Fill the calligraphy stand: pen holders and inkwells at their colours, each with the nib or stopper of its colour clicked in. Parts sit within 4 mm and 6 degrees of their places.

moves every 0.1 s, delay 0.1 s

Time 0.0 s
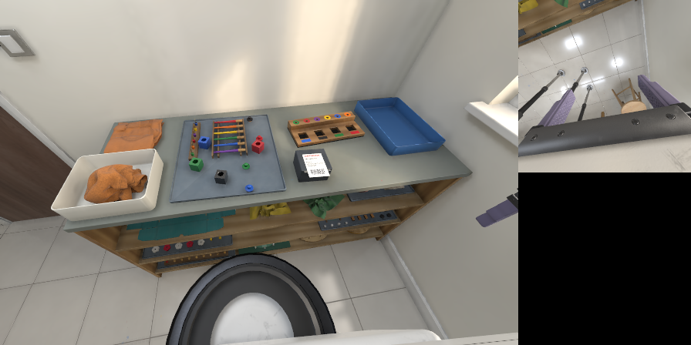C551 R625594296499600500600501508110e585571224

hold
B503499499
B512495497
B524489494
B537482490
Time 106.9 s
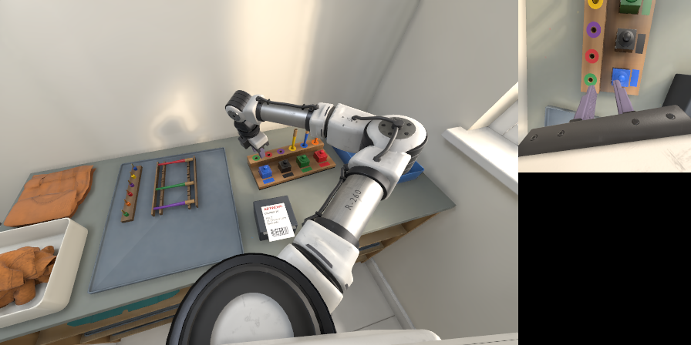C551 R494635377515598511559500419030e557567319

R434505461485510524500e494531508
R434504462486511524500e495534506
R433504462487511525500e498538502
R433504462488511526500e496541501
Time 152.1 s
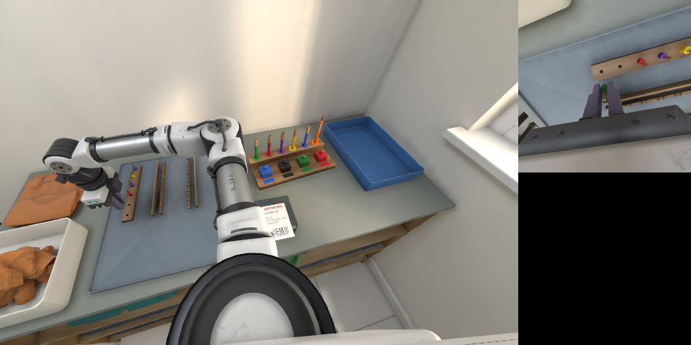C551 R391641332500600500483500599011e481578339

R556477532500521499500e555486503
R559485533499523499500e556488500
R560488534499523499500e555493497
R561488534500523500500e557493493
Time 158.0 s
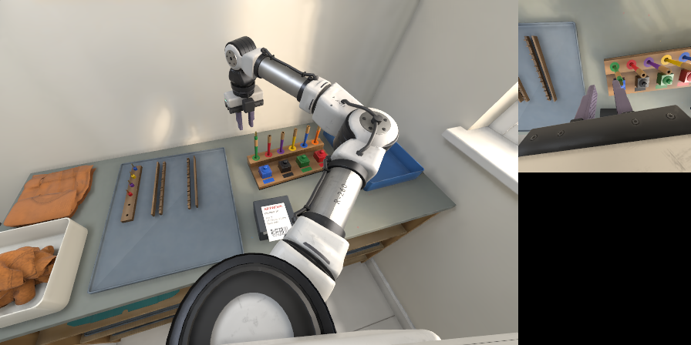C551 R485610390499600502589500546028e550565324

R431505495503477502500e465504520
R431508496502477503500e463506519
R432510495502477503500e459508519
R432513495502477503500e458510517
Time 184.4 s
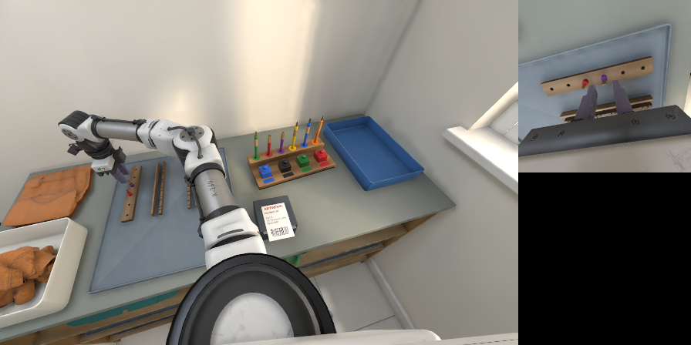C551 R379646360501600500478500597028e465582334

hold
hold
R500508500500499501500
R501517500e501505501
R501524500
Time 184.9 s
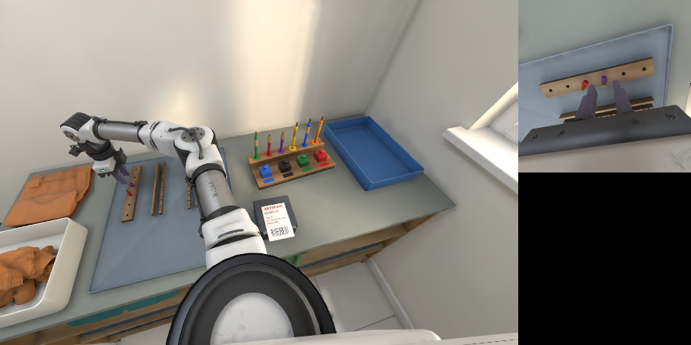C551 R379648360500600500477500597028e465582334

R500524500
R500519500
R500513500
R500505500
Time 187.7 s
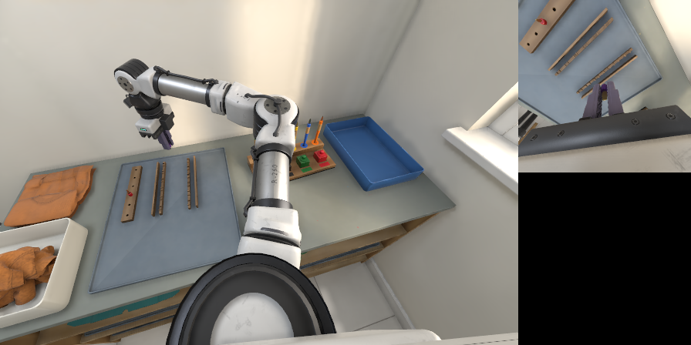C551 R431615375500600500529500596011e514566339

R567482518500520499500
R567483519500520499500
R567486519500519500500e542494484
R568488519499519500500e540494482
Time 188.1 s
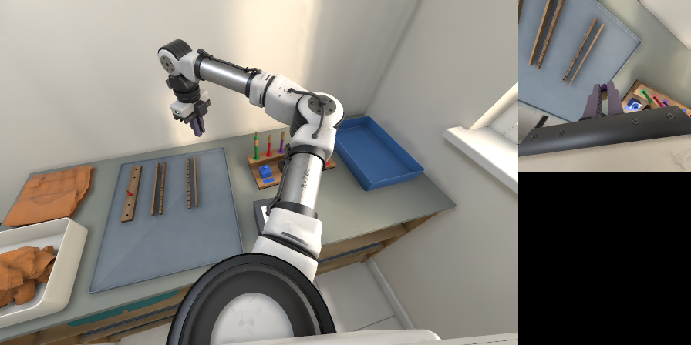C551 R454609381500600501551499586011e528563335

R568491519500520500500e538496481
R568494519500520499500e534497481
R568497519500520499500e530498482
R569500519500520500500e528501482
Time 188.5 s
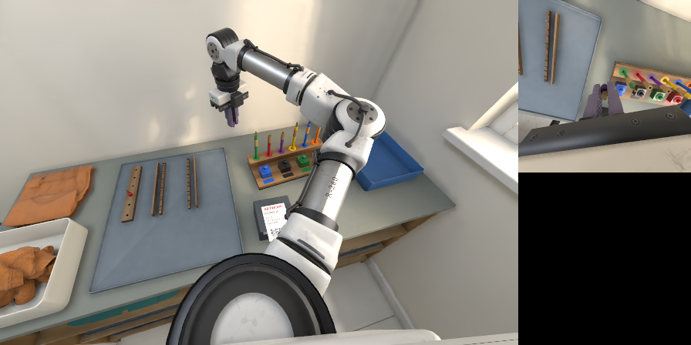C551 R485606390500600500575500566011e547561326

R569504519500520500500e525502483
R568508518500520500500e522504484
R562515517500518499500e516507489
R554522515500516499500e513511491
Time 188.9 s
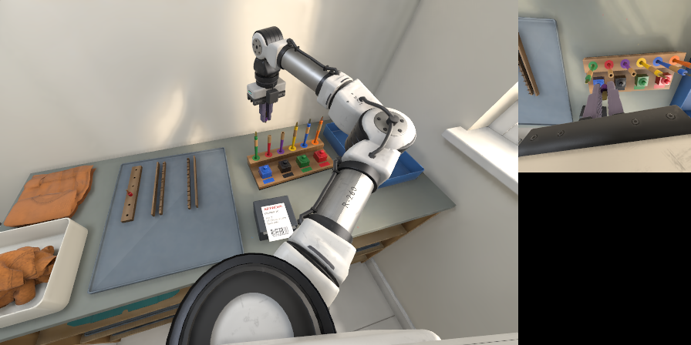C551 R509608396500600500589500546011e554562321

R537525511500511499500
R522523506500506500500
R508517502
R502510501
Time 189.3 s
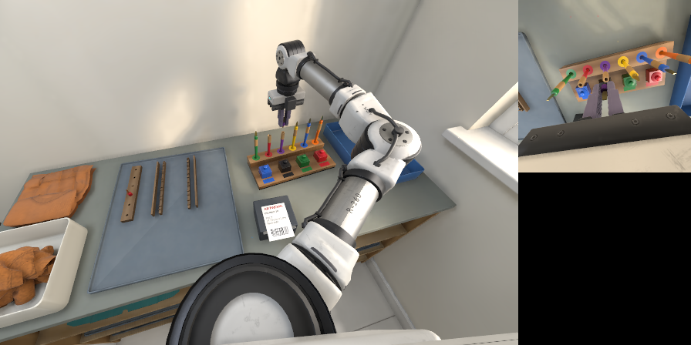C551 R522617400500600499594500534011e558566318

R499505500
hold
R500501500
hold
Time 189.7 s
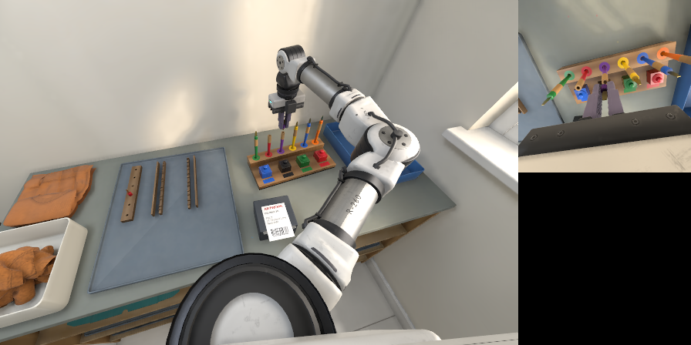C551 R522619400500600499594500534011e558568318

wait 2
R500502499
R500504499501500500500
R500507499
R500507500
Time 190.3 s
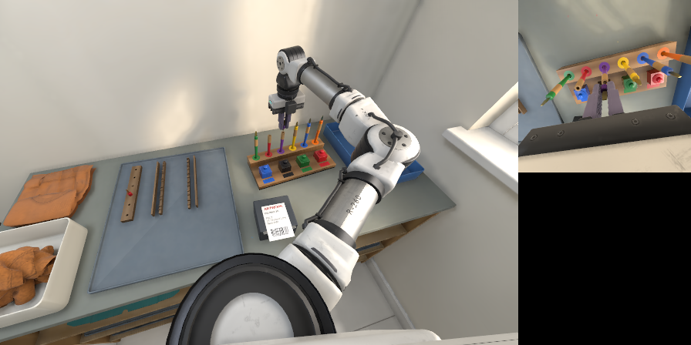C551 R522620400500600500594500534011e559569318

R500508500
R500508500
R500509500
R501509500
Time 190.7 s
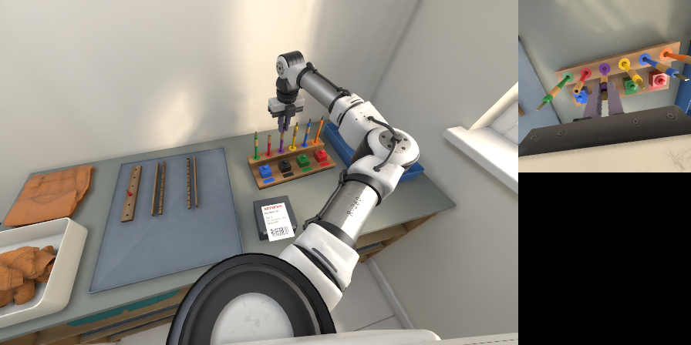C551 R522623400500600500594500534011e559571318

R500508500
R500506500e500498500
R500503500e500497500
R500500500
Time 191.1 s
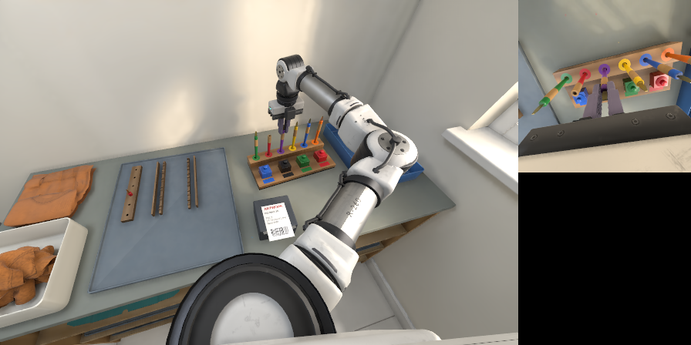C551 R522625400500600501594500534011e559571318

R500497501
R500494500
hold
hold
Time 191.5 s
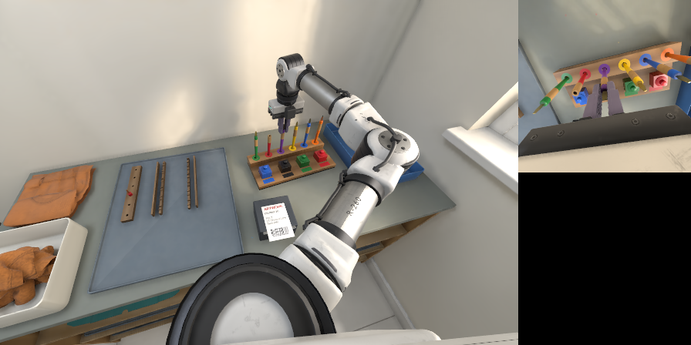C551 R522624400500600500594500534011e559570318

hold
R500502501
R500505500
R500505500
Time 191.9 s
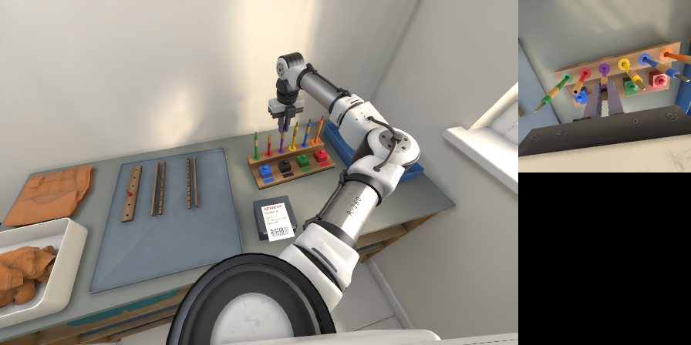C551 R522624400500600500594500534011e559571318

R500503500500500500517
hold
hold
hold
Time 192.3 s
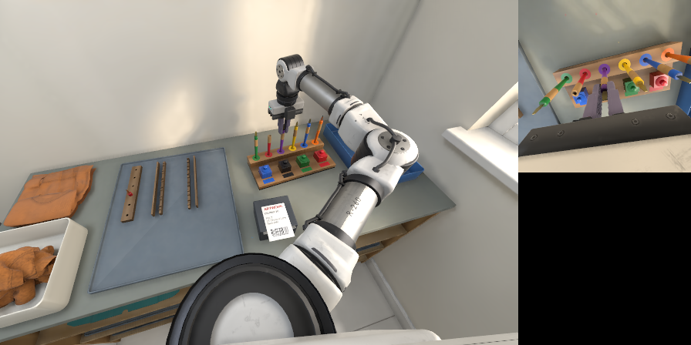C551 R522625400500600500594500534016e559571318

hold
hold
R500499500
R500491500
R498480499
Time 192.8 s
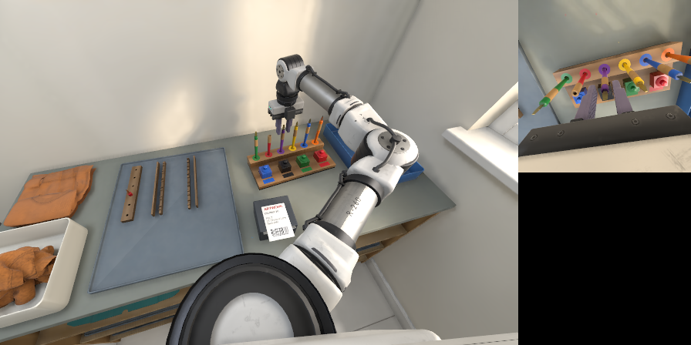C551 R522625400500600500594500534028e559571318

R490467497500497500500
R479461493500494500500e494479502
R460469486500489500500e491481505
R445482481500484500500e489488507
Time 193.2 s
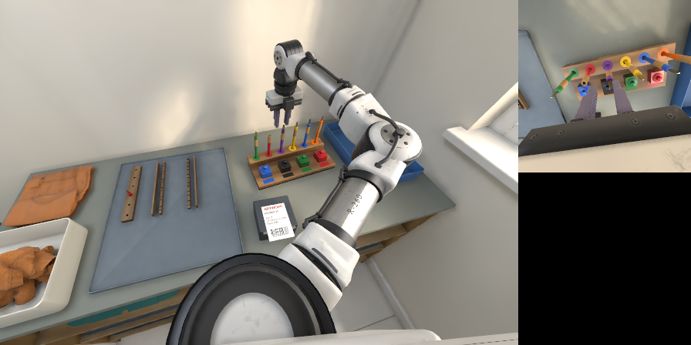C551 R517612398500600500592500539028e557564319

R436493478500481500500e486494510
R435496477500481500500
R435498477499481500500
R435500477499481500500e476501517
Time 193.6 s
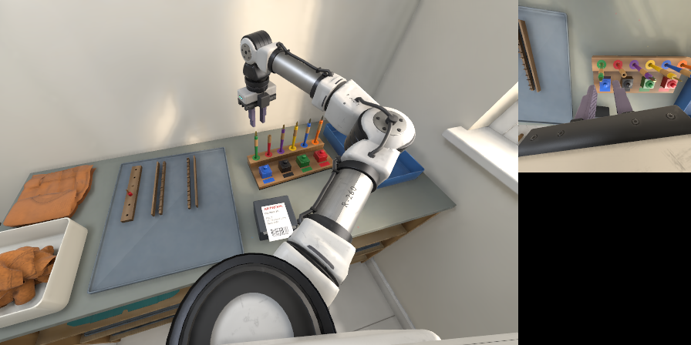C551 R492608389500600501579499561028e550562323

R434502478500480500500e472499518
R435504477500480500500e468500519
R435507477500481500500e465503519
R436510477499481501500e463503518
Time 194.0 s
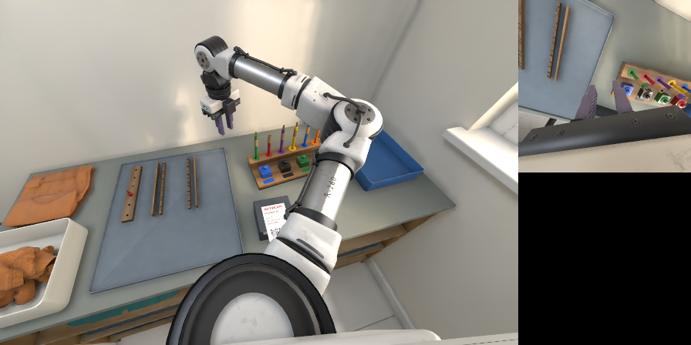C551 R469609381501600501563499578028e541562329

R436512478500481501500
R437513478500481500500
R436516478500482500500e454508515
R437518478500482500500e451508513
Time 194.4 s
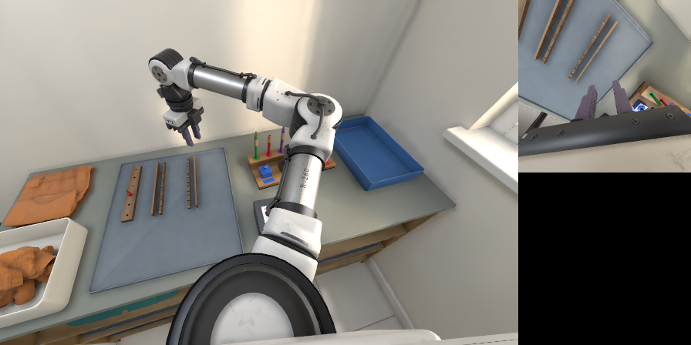C551 R444613372501600500540499592028e526564336

R438521478500482501500e452509510
R439522478500482501500e449512508
R439524479500482501500e447514505
R440525479500482500500e447512501
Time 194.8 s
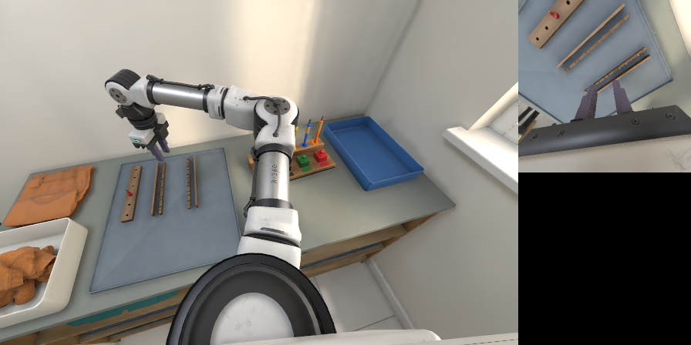C551 R416622362500600500513500599028e500570341

R440527479500482500500e444514498
R441527479500483500500e445514494
R447530481500484501500e451516492
R456533485501487501500
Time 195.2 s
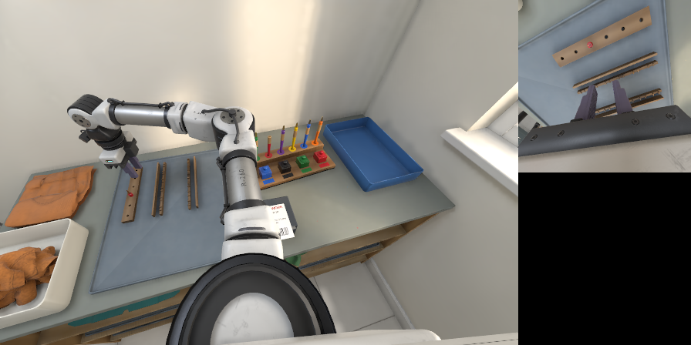C551 R395633355501600499491501600028e483574340

R471529491501491501500
R484524495
R495516499500498500500
R499509500
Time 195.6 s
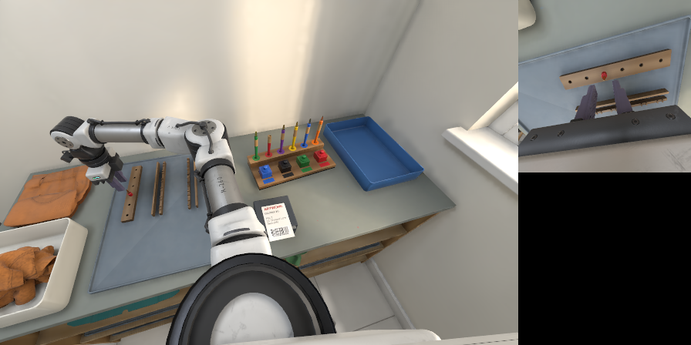C551 R381644350500600500478500597028e470581336

R500504500
R500502500
hold
hold
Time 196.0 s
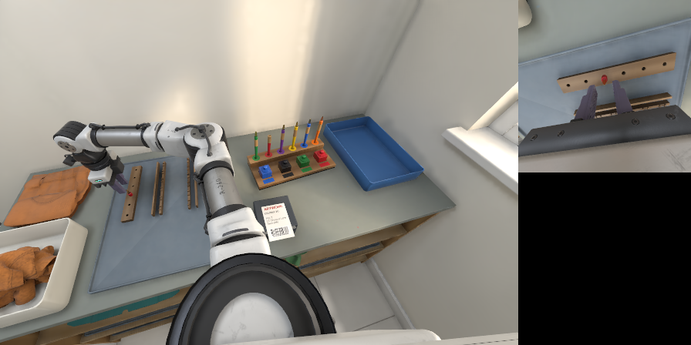C551 R381646350500600500477500597028e470582336

hold
R500508500
R500516500500501501500
R501524500e501509500
R501524500
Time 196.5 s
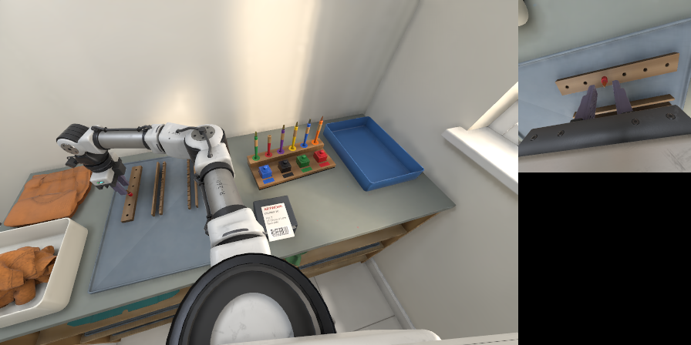C551 R381650350500600500478500597028e470584336

R500519500
R499512500
hold
R500502500
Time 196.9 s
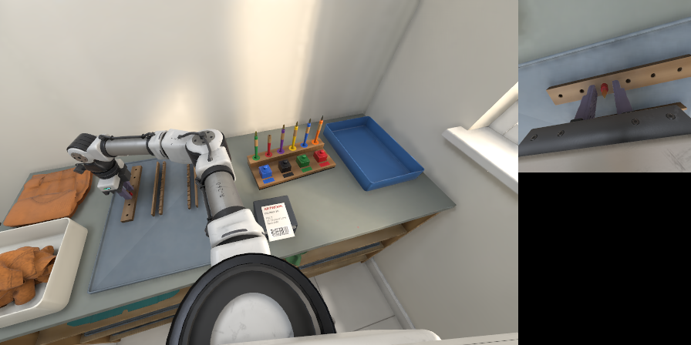C551 R381656350500600500478500597028e470586336

hold
R501500500500500500472
hold
R500500500
hold
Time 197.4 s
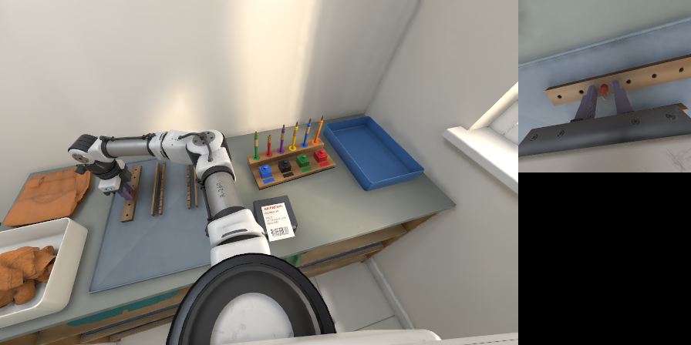C551 R382657350499600500478500597028e470586336

hold
hold
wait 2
R500492500
R501482500
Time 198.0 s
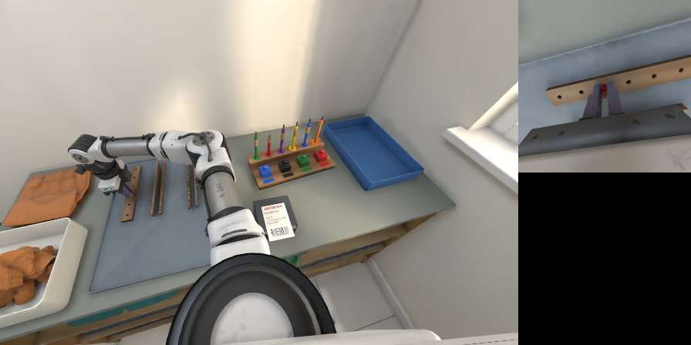C551 R381657350500600500478500597011e470586336

R503469501500501500500
R508459502500502500500e510479504
R519452506500506500500e519473507
R530449511500510500500e530471508
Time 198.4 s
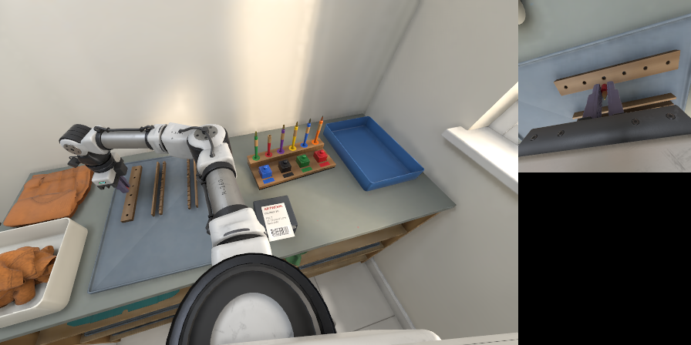C551 R383647350499600500479500598011e472582337

R543456515500514499500e541476508
R551461518499517499500e546481507
R556468520499518499500e552484504
R558472521499519500500e552487502
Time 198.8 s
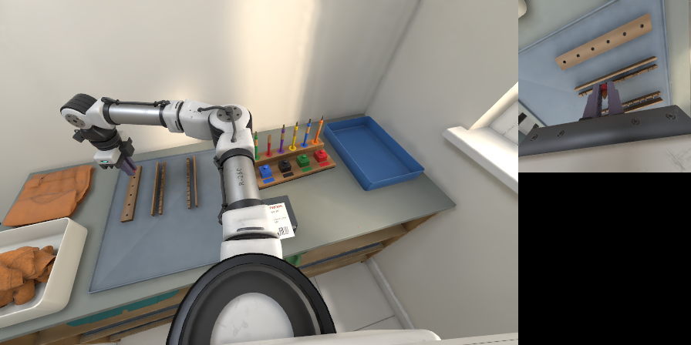C551 R401627357500600500500500600011e492570340

R560475521500519500500e552487499
R560475521500520500500e550486496
R560478521500520499500e550488492
R560478521499520500500e547489490
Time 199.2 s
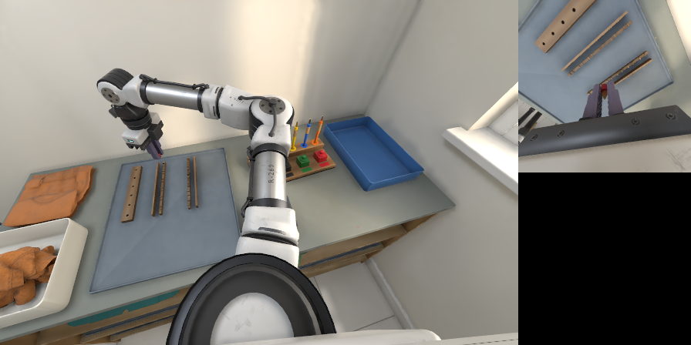C551 R421618364500600501523499597011e508566340

R561481521499519500500e546491488
R562483522500520500500e544491486
R562486522500520499500e542494484
R562489522500520499500e538493483
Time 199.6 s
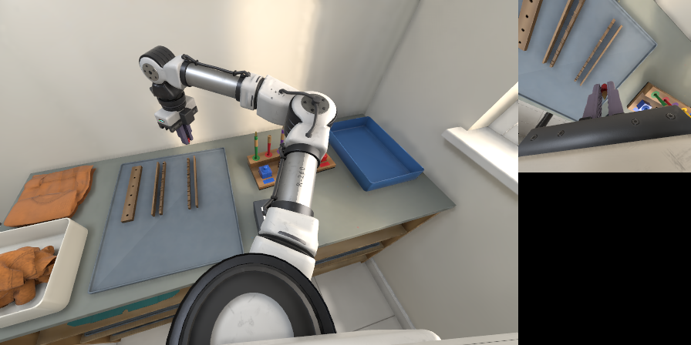C551 R446610373499600500548500588011e527562335

R563491522500520500500e537496482
R564494522500521500500e534497482
R564497523500521500500e530499483
R563501523500521499500e527501483
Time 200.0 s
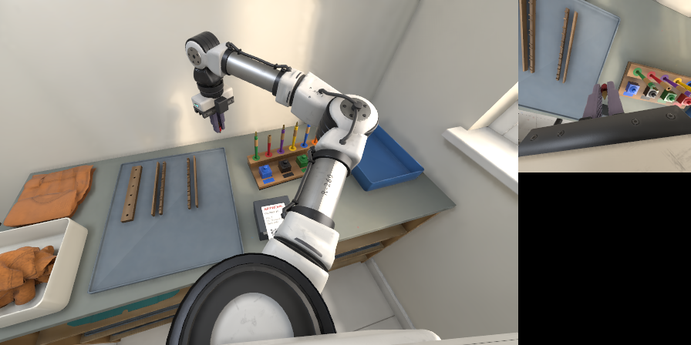C551 R471606382500600500571500570011e542561328

R563506522500520499500e524504485
R562510521500520500500e522507486
R555517519500518500500e518508488
R546523516500515500500e513510492
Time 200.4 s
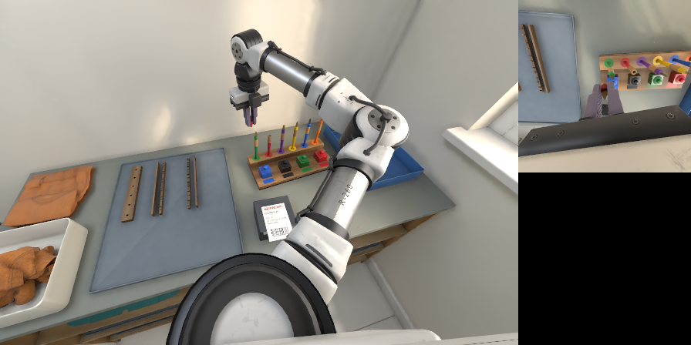C551 R496608390500600500588500548011e553562322

R529524511500509499500
R515520506501505500500
R505515502
R501509500
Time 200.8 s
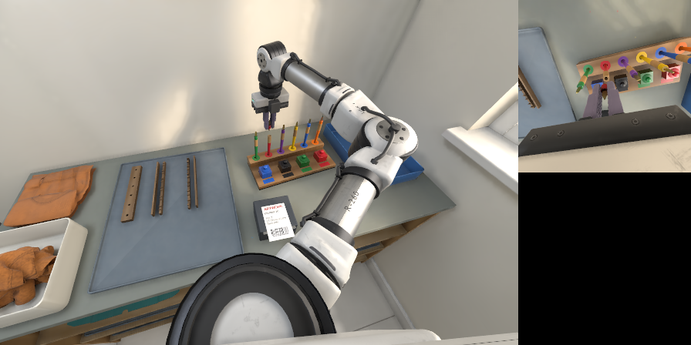C551 R509616395500600500594500534011e557566319

R499504500
hold
R500501500
hold
